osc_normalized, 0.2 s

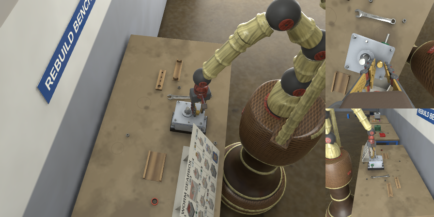R 384 221 166, 0 0 -100, -72 -70 0, 28. Base. Camera 61 962 1465, 32 -43 -85, -84 -54 -4

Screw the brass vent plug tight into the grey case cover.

[0.002, 0.001, -0.004, -0.001, 0.001, 0.673, 0.57, 0.000, 0.000, 0.000]
